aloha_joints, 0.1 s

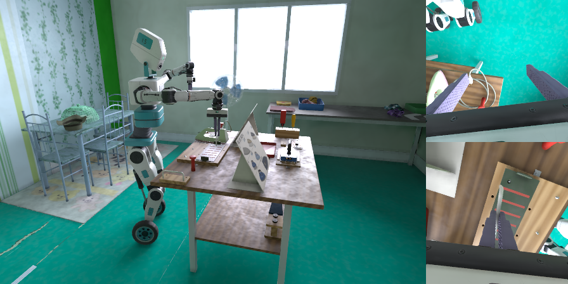R joints 99 50 -99 75 -84 89 122, 543 -354 173, 0 0 -100, -99 12 0, 7. L joints 137 77 -110 118 -68 109 -137, 334 361 310, 0 0 -100, 0 100 0, 128. Torso joints 382. Base. Camera 479 -2008 679, 2 95 -32, 100 -2 0
[2.396, 1.342, -1.915, 2.057, -1.185, 1.895, -2.394, 1.00, 1.723, 0.865, -1.735, 1.316, -1.461, 1.552, 2.128, 0.05, 0.382, 0.000, 0.000, 0.000]

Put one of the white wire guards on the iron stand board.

[2.396, 1.342, -1.915, 2.056, -1.185, 1.894, -2.394, 1.00, 1.688, 0.760, -1.738, 1.226, -1.467, 1.522, 2.266, 0.00, 0.382, 0.000, 0.000, 0.000]
